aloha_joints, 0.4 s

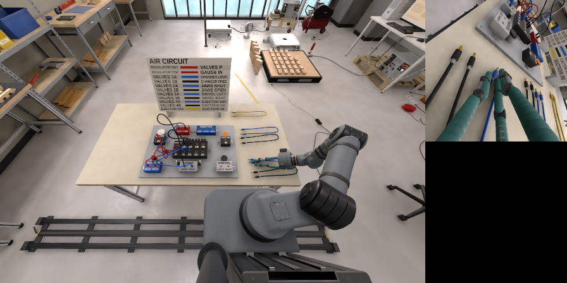R joints 82 -43 84 97 46 69 -109, 391 -112 9, 20 83 -52, 12 50 86, 22. Torso joints 853. Base. Head 0 57. Camera 9 168 841, 54 0 -84, 0 -100 0
[1.434, -0.752, 1.461, 1.691, 0.801, 1.203, -1.909, 0.17, 0.853, 0.000, 0.000, 0.000, -0.002, 0.998]

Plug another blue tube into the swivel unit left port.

[1.432, -0.756, 1.461, 1.694, 0.813, 1.190, -1.908, 0.00, 0.853, 0.000, 0.000, 0.000, -0.002, 0.998]
